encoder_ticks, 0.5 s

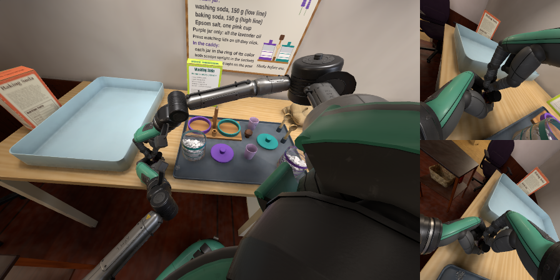R joints 98 64 -107 121 70 -40 20, 456 -137 74, -1 -1 -100, 71 70 -1, 0, tips 16 43 123, 24 52 126, 6 50 125, -10 42 60, -21 40 55. L joints 36 9 -79 95 -40 -70 156, 467 -157 31, 59 -70 -40, -76 -64 1, 0, tips 7 -33 122, 19 -46 120, 6 -46 60, -10 -43 55, -22 -42 51. Torso joints 244. Base. Head -42 42. Camera 114 -56 495, 46 -50 -73, -66 -74 8
3164,2777,826,3420,2843,1588,2271,0,16,43,123,24,52,126,6,50,125,-10,42,60,-21,40,55,2453,2147,1150,3132,1597,1250,3825,0,7,-33,122,19,-46,120,6,-46,60,-10,-43,55,-22,-42,51,244,0,0,2048,1570,2527

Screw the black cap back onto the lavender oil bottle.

3163,2777,826,3419,2844,1589,2268,0,15,42,123,23,48,125,6,49,125,-10,42,60,-21,40,54,2453,2151,1150,3128,1597,1255,3830,0,10,-61,111,22,-29,109,6,-45,63,-10,-42,56,-22,-42,51,244,0,0,2048,1571,2527
